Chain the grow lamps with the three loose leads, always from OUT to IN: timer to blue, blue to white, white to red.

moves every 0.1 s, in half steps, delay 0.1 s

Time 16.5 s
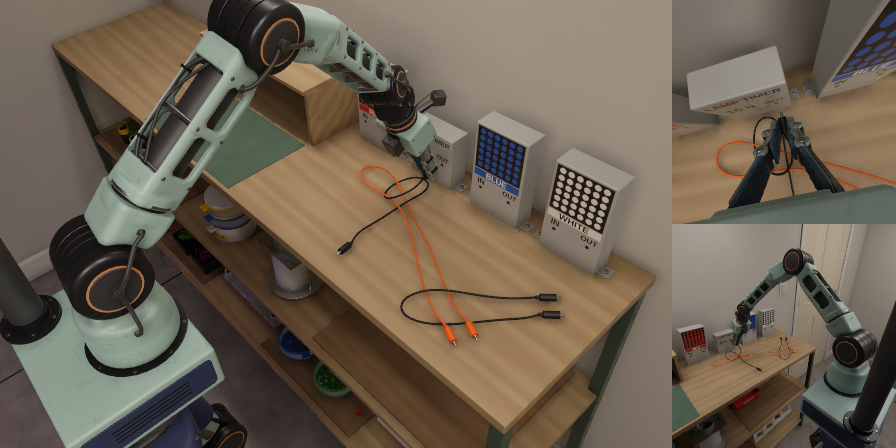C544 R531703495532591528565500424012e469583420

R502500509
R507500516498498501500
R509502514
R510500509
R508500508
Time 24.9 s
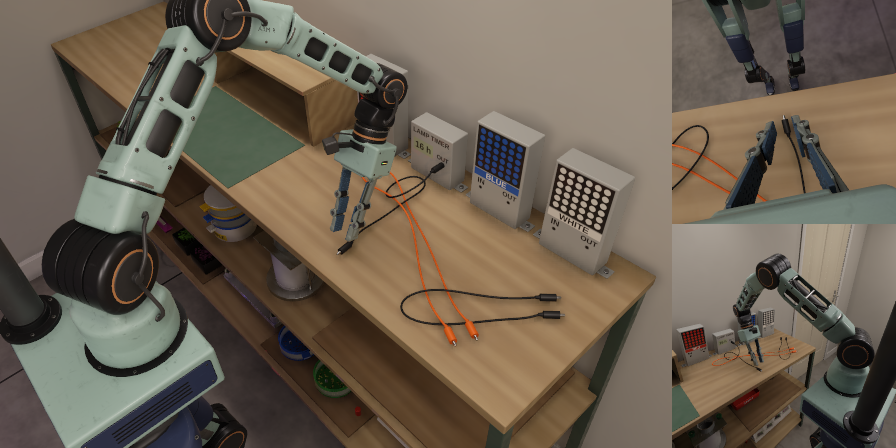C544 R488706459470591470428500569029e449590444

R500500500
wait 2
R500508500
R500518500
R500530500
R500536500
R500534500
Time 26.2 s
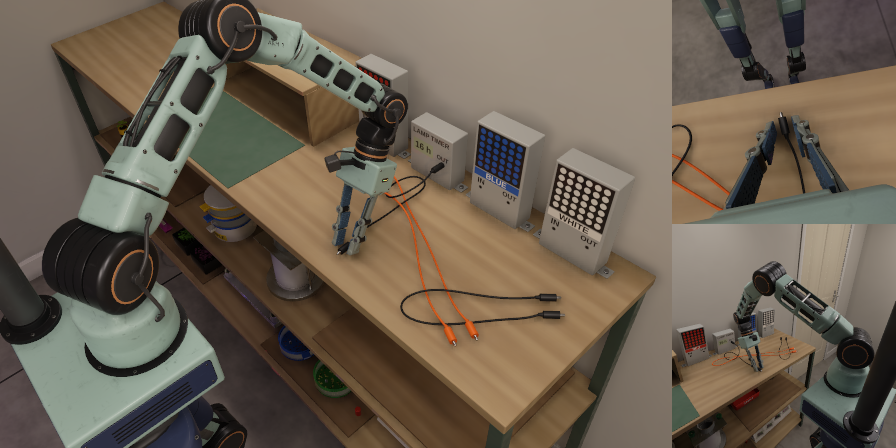C544 R488716459470590469428500569029e451596447

hold
hold
hold
hold
hold
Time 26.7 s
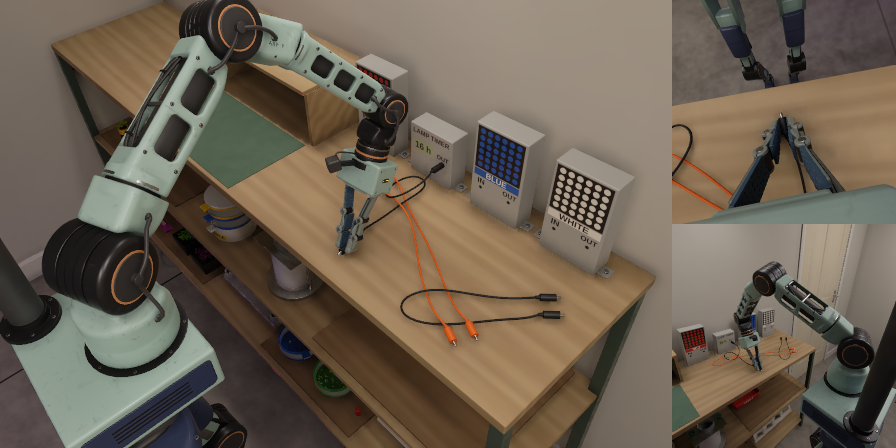C544 R488717459470590469428500569012e452596447

hold
hold
R500492502
R500480502
R504470501500494500500
R508468500500486500500
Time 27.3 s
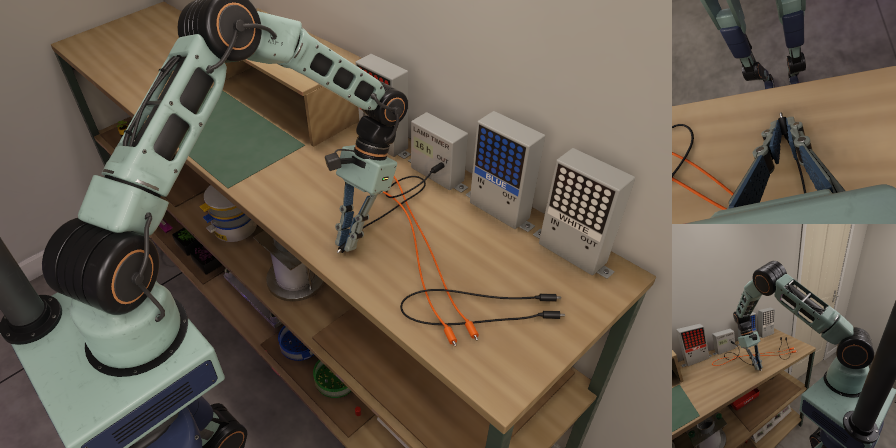C544 R488714459471591469427500569012e451594446

R516476504500476500500
R521486505500470500500
R524494504500466500500
R526498504500464500500
R525498506500462500500
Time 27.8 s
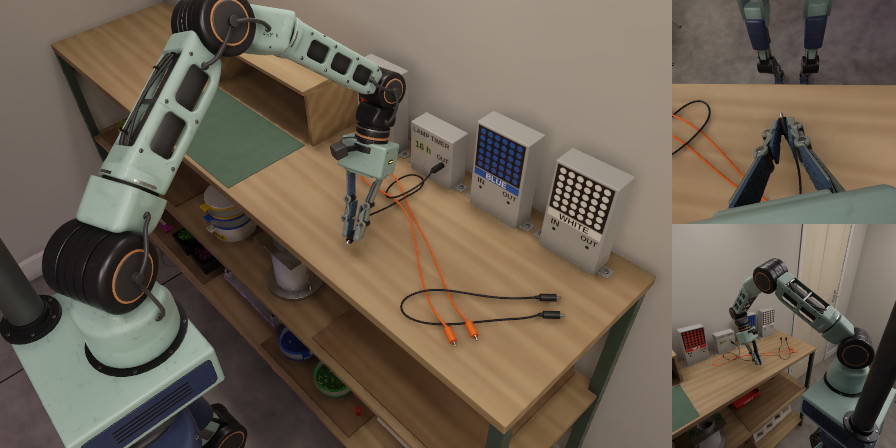C544 R493709460479591463412499548012e450594447

R525498506500462498500
R525498506500464498500
R525496506500462500500
R525498506500462500500
R525498506500464498500
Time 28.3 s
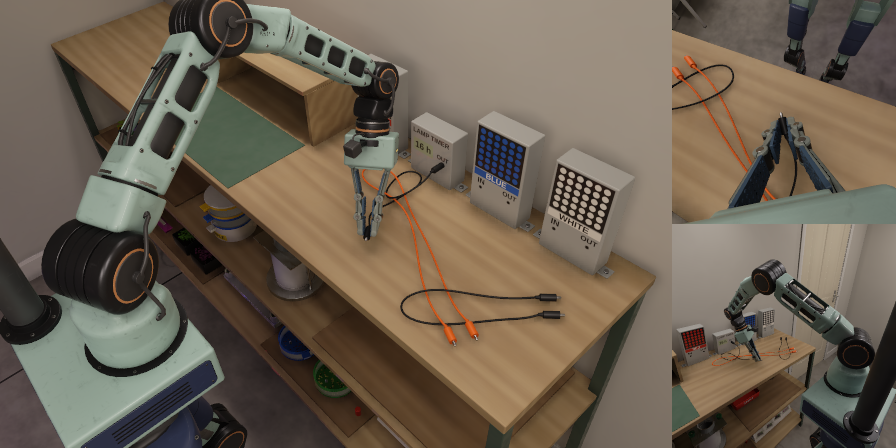C544 R500709462494590458401499513012e448594448

R525496506500464498500
R525496506500462500500
R525498506500464500500
R525498506500464500500
R525496506500462500500
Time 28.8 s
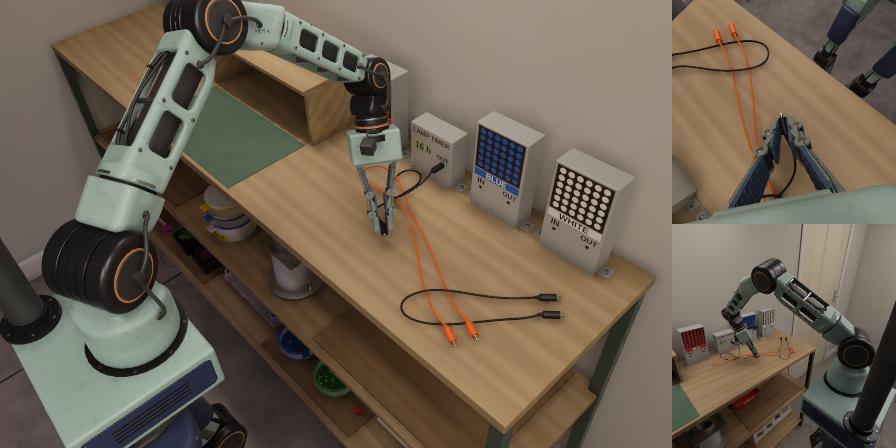C544 R508708463509590458402500479012e446593447

R525496506500462500500
R525498506500464498500
R525498506500464498500
R525496506500464500500
R525496506500464500500
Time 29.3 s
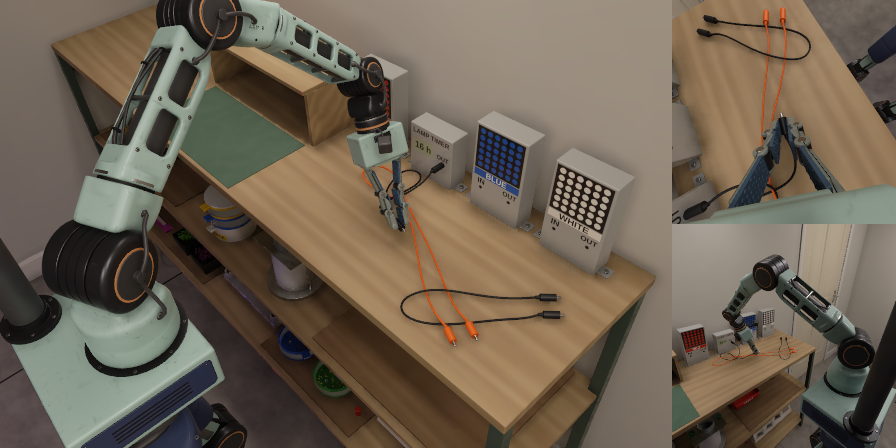C544 R514707465523590464416500446012e445589446

R525498506500462500500
R523498505500462500500
R525496506500464500500
R527496506502464500500
R525496508502464500500
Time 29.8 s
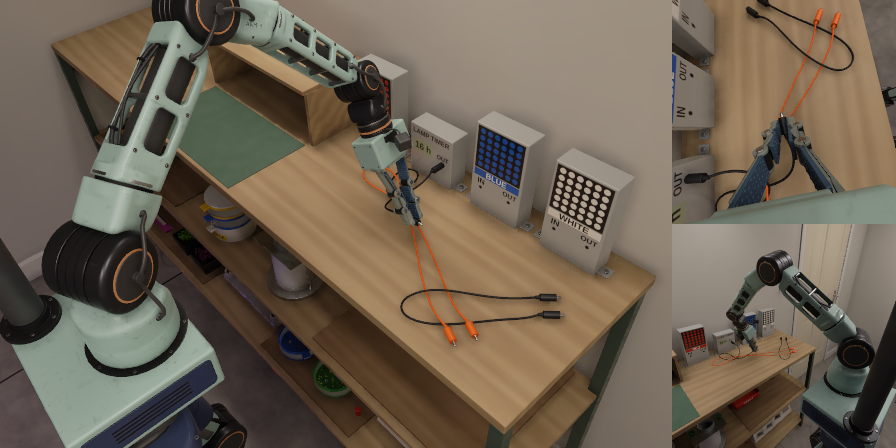C544 R522706467534590474440499420012e447585442

R523496507500464500500
R525496506500464500500
R525498506500462500500
R523498505500462500500
R525496508500464498500
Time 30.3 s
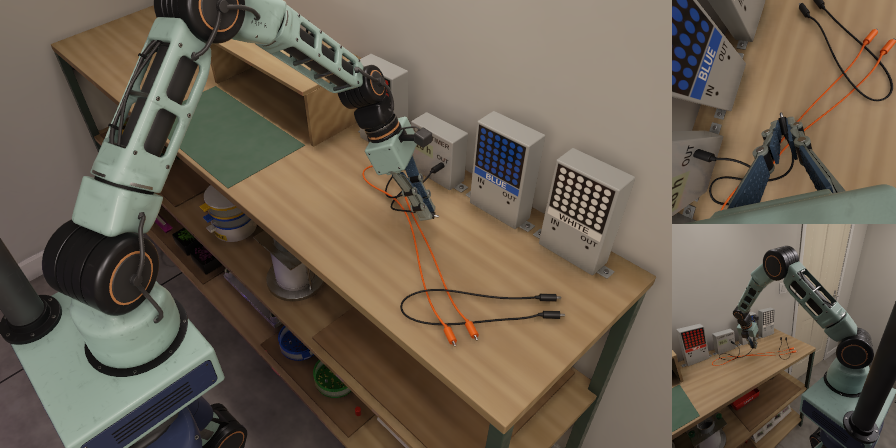C544 R528706468540591487471499404012e450582437

R525496508500464500500
R525498506500464500500
R525496506502462500500
R525496506502462500500
R525496506500464500500
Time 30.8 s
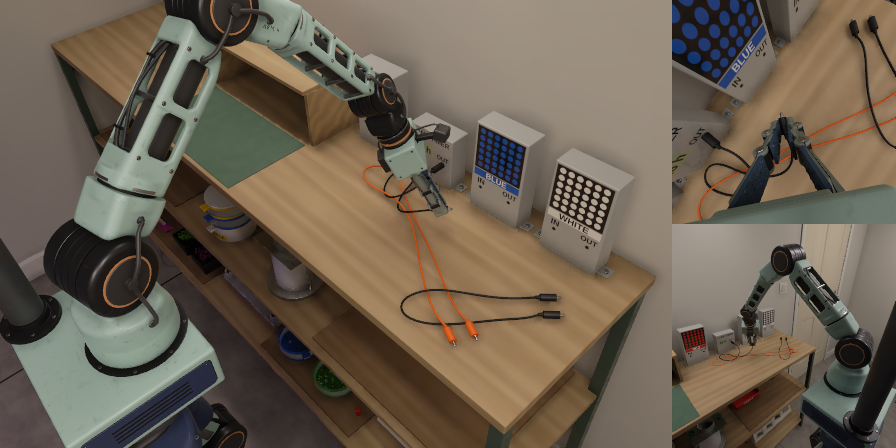C544 R535705470542590503507500400012e457580429

R523498505500464500500
R523496505500464500500
R525496506502462500500
R525496508502462500500
R527498508500464500500
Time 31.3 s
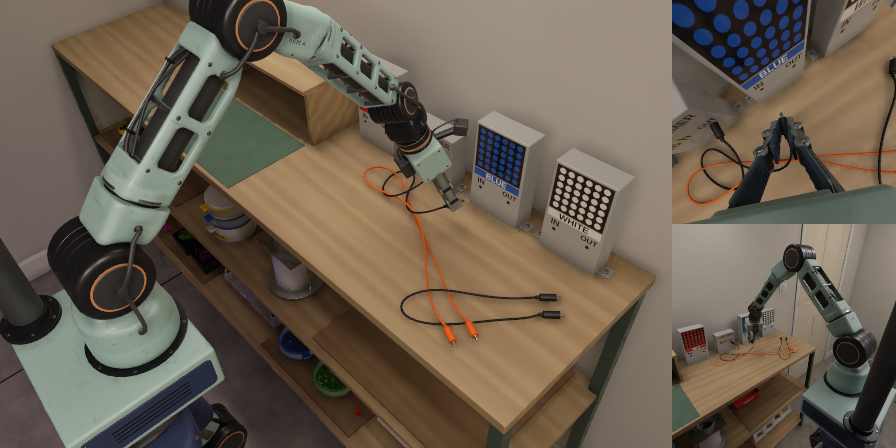C544 R542704472539591517541500409012e468580416

R527498515500466500500
R526500519500468500500e553528449
R523500516500474500500e544526459
R516498510502484500500
R506498508502492500500
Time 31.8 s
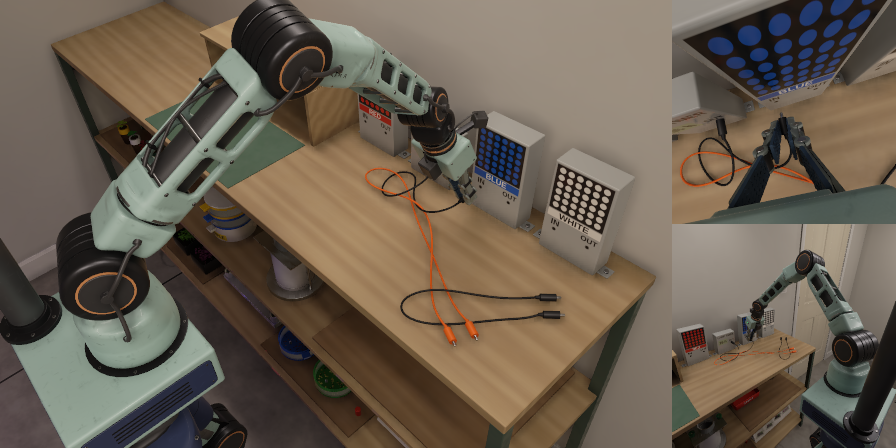C544 R548704476533591527565499424012e480586405

hold
hold
hold
hold
R503500503
R508500508
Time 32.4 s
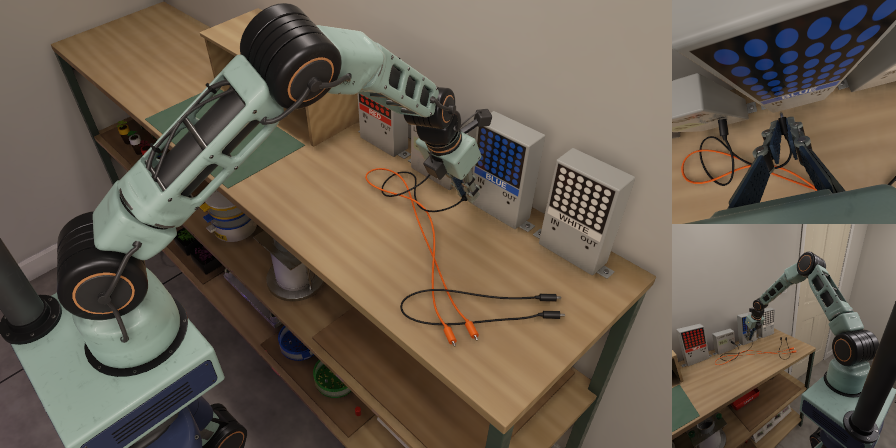C544 R549704477532591528566500425012e480586405

R512500511498500501500
R512500511
R512500511500500500500
R512498511503500497500
R512496511
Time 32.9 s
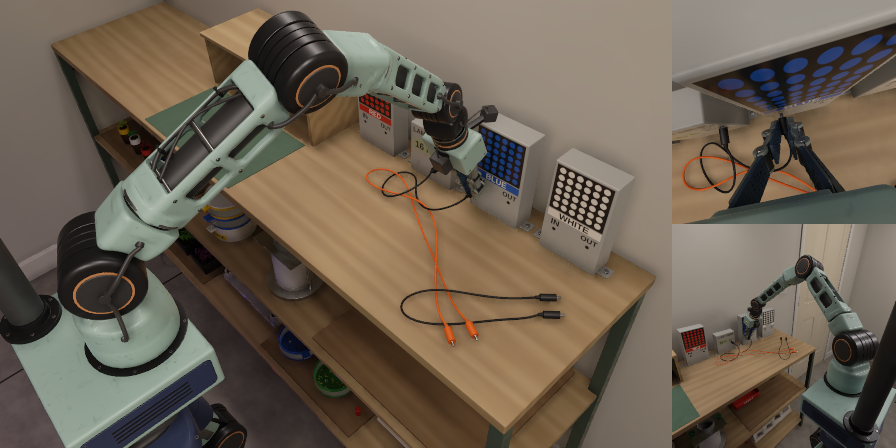C544 R552704479531591527566500425012e482589407

R514496511503500495500
R517496514
R519494515505500495500
R519494515
hold
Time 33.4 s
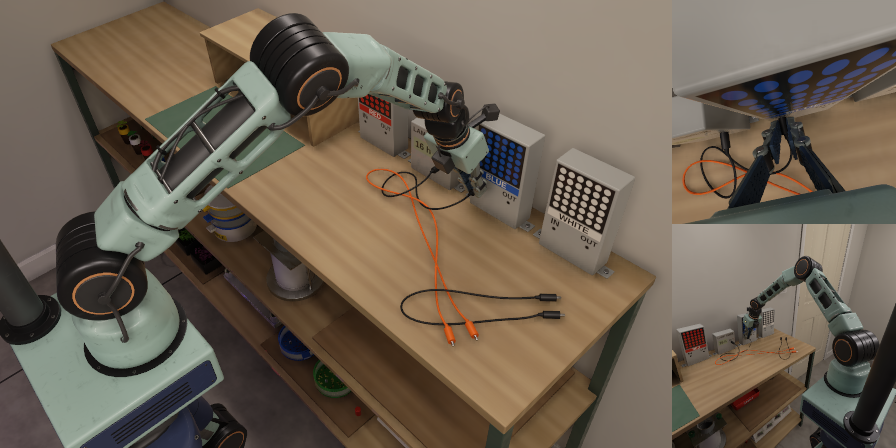C544 R553704481532591528566500425012e483590407

hold
R515494514
R517494514
R514494511
R509496506503500497500
R503496503500500498500
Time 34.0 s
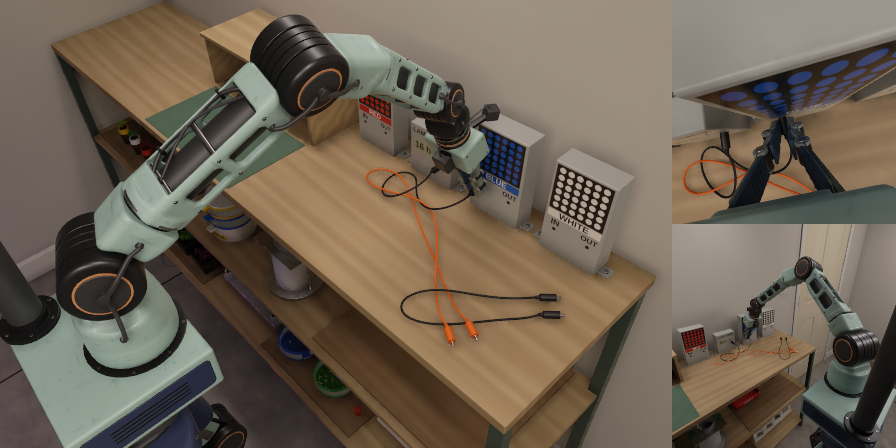C544 R553704481532591528566500425012e483590407

R499498498500500500500
hold
hold
R499498498500500500517
hold
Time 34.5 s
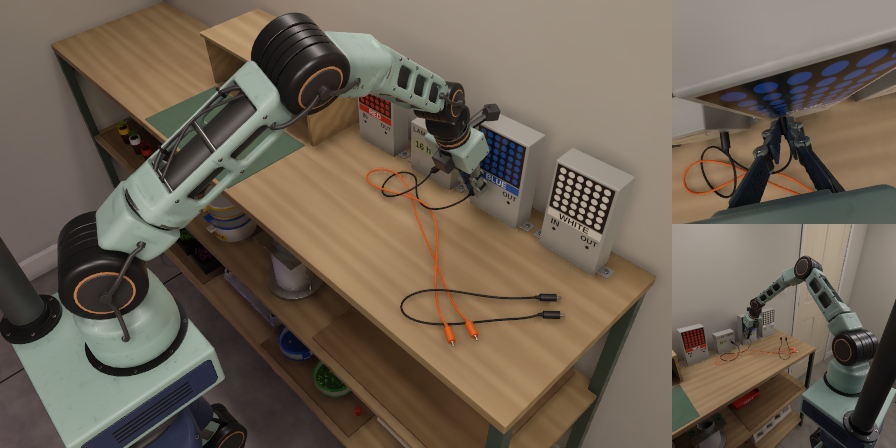C544 R553704481532591528566500425012e483590407

hold
hold
hold
hold
R496494499
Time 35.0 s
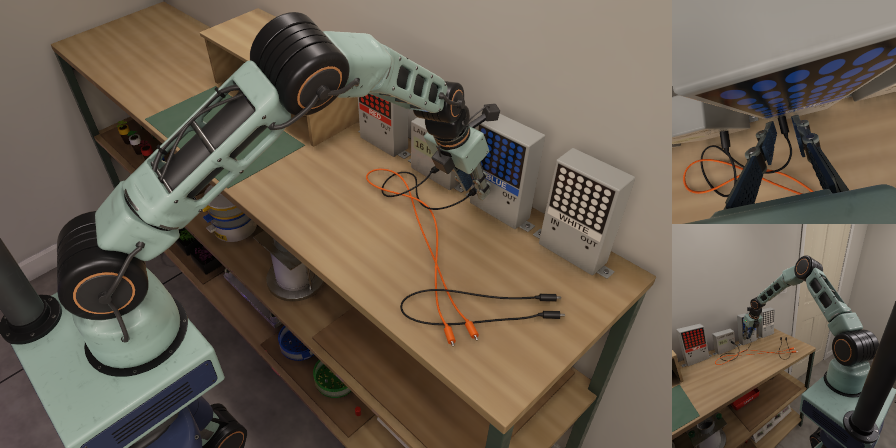C544 R553703480532591528566500425029e482590407

R493486494
R492474484500504500500
R493464470500506500500
R501468451500512502500
R518484432500522502500
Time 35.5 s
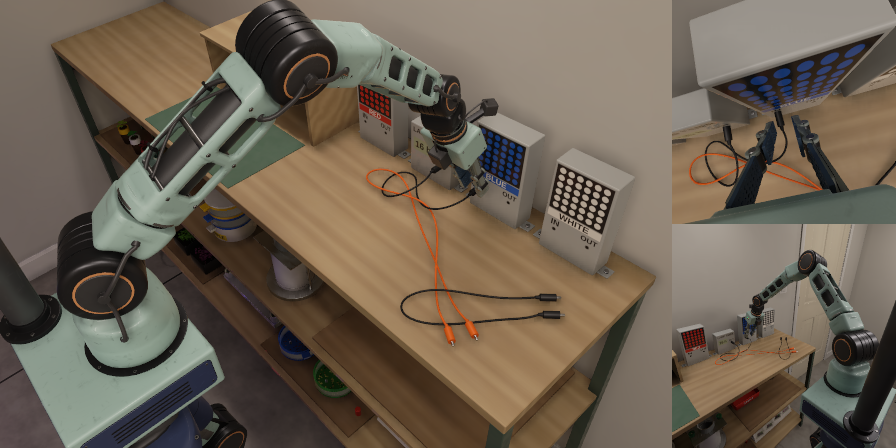C544 R551697473533591526562500422029e478583403

R531500419498528500500
R541506413498530500500
R542510409500532500500
R544510408500534500500
R544508408500534500500
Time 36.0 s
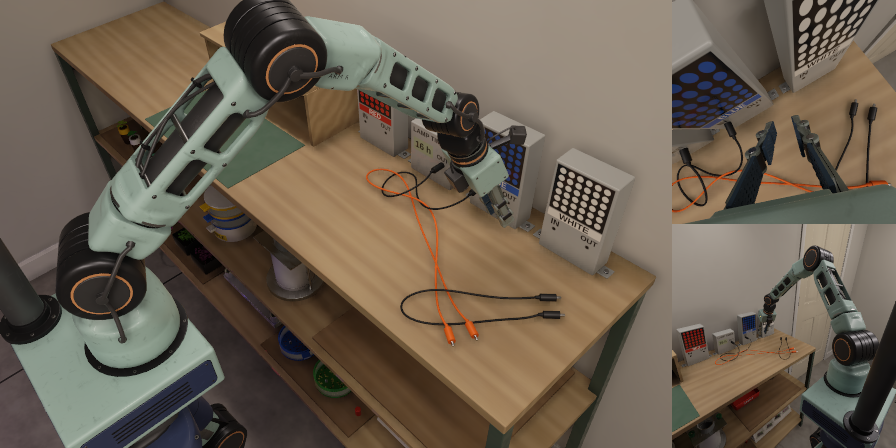C544 R562698449539591515537500407029e477580399

R544508408500534500500
R544512408500534500500
R542512409498534500500e513512489
R534516424498532500500e513514497
R526524442498530500500
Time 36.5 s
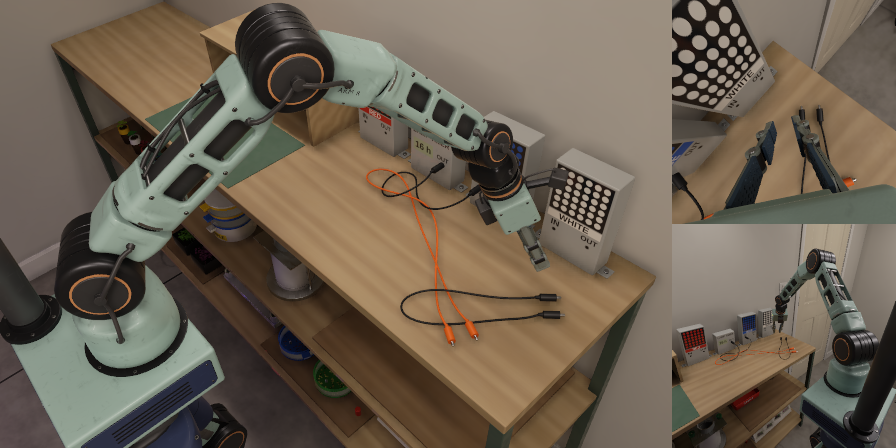C544 R573701425542591502505500400029e480583396

R516528469500524498500
R508526485500518498500
R503514497498510500500
R500506502498504500500
hold
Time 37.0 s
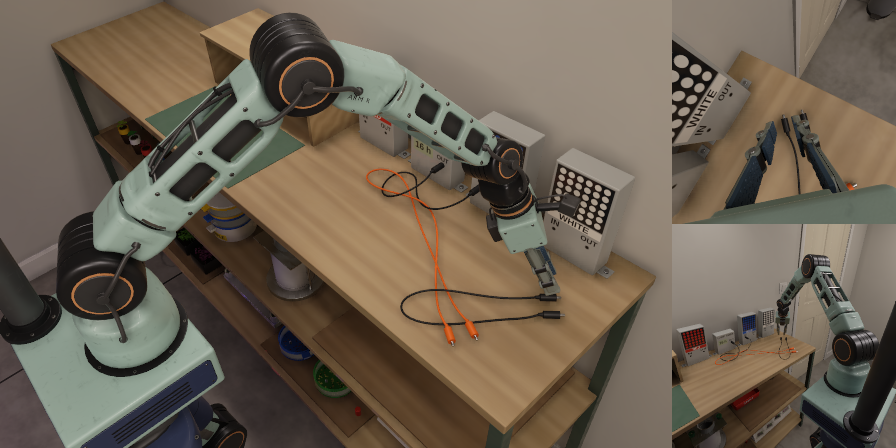C544 R575706421542591496491499400029e482586401

hold
hold
hold
R500508500
R500518500
R502530500
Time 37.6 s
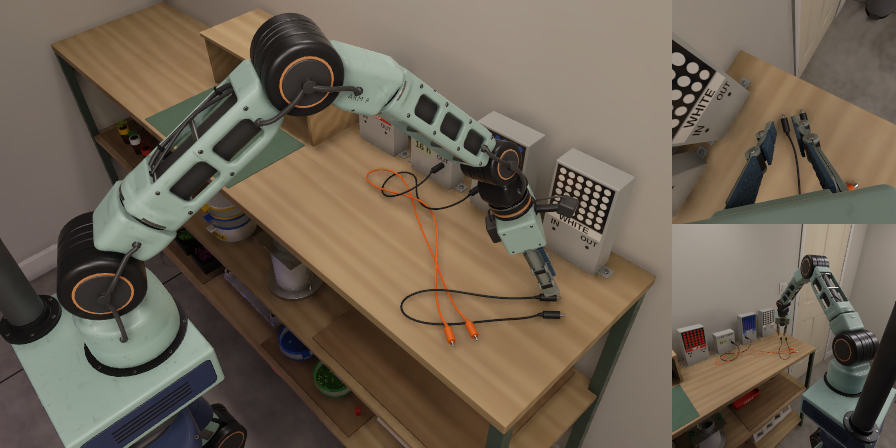C544 R575708420542591496491499400029e482587401

R502536500
R500536500
R500528498
R500518498
R500510500
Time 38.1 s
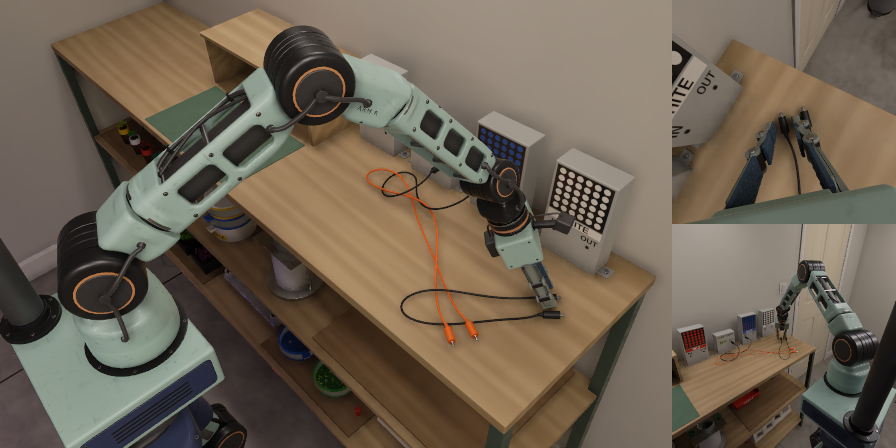C544 R575716420542591496491499400029e485592404

hold
hold
R500502500500500500470
hold
hold
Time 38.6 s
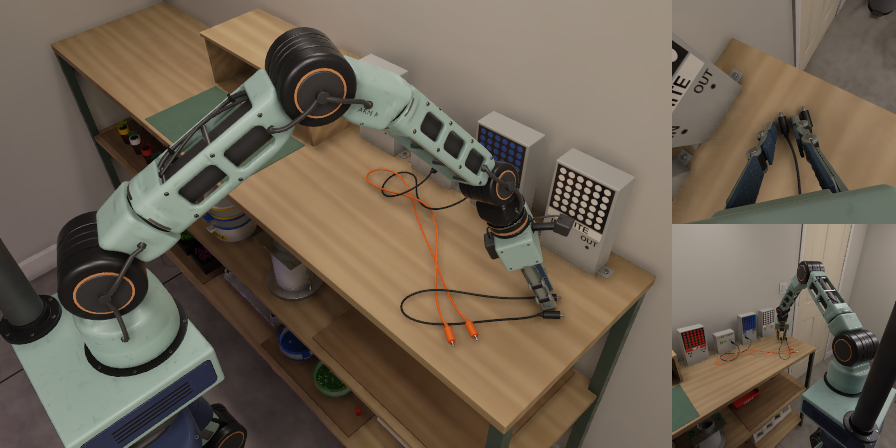C544 R575717421542590496491500400017e485592404

hold
hold
hold
hold
hold
R500492500
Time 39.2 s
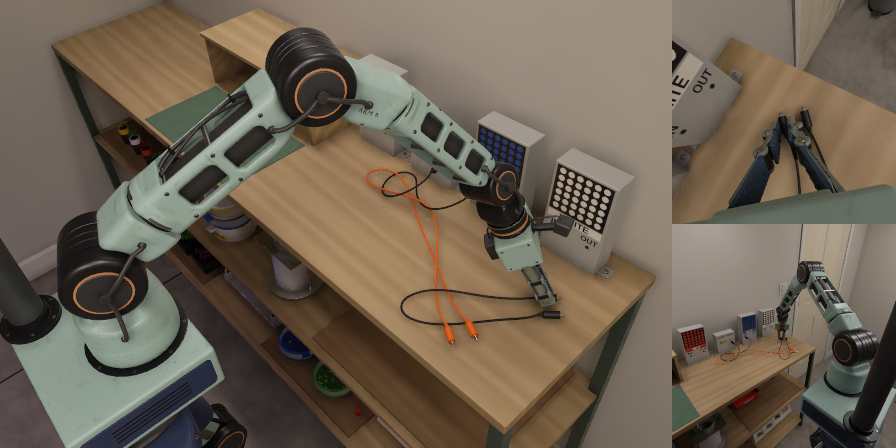C544 R575717420542590496491499400012e485592404

R500482502
R496470509500496500500
R489464520500490500500
R481470537500482502500
R476478552500474502500
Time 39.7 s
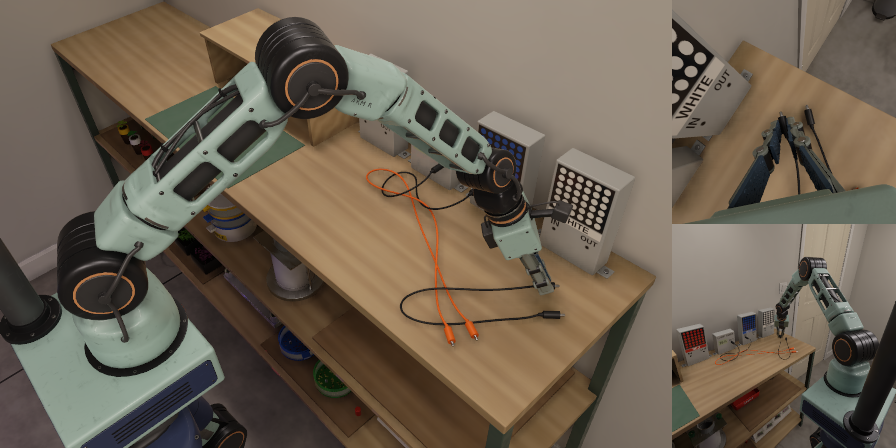C544 R573710425542591499499499400012e482587402

R469486561500470500500
R466488568502468500500
R465490570502468500500
R468490568500466500500
R468488568500466500500
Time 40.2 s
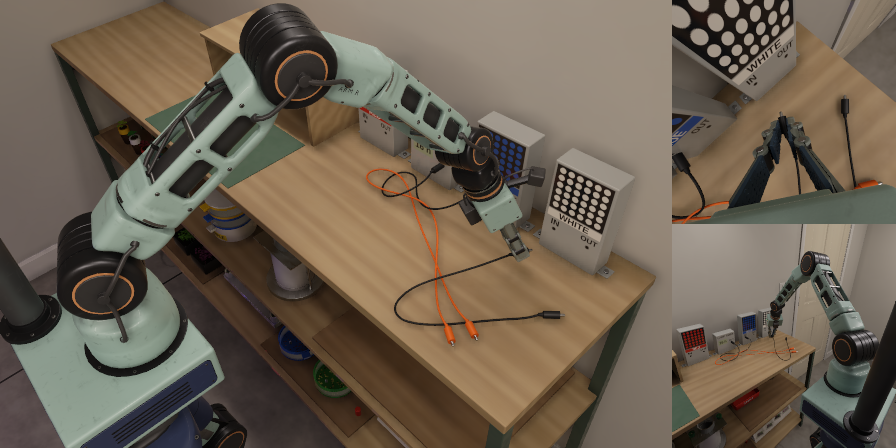C544 R564706443541591512529499404012e480584402

R466490566500466500500
R470490565502466500500
R478492559502468500500
R493494548500468502500
R507496539500472500500e530528468
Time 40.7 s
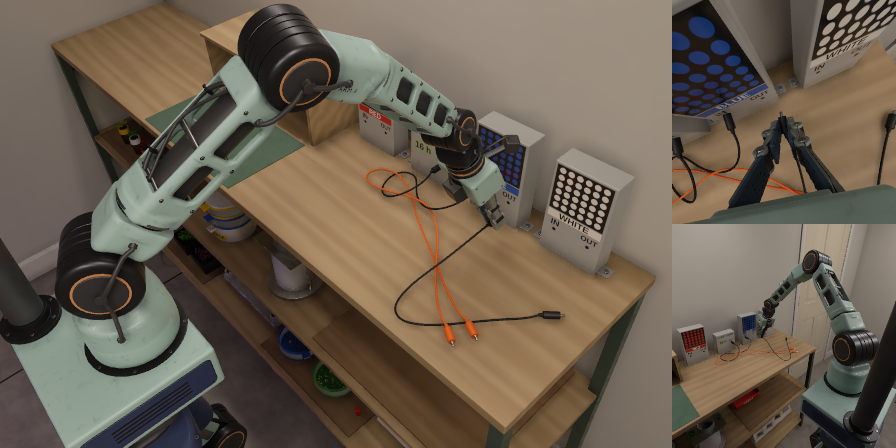C544 R558704460535591523557499418012e482585399

R513498526502480500500e527526471
R512500511502486500500
R507498506
hold
hold
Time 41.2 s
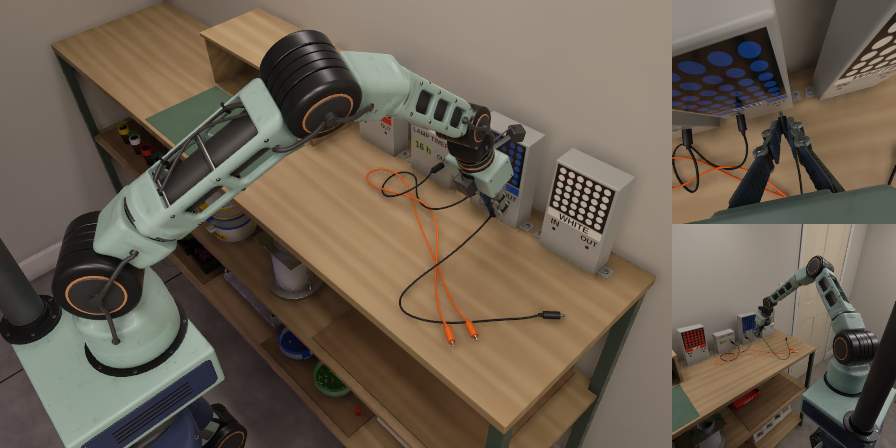C544 R560704463532591528566500425012e486589394

hold
hold
R503502505
R506502510500500498500
R510502511
R510500511
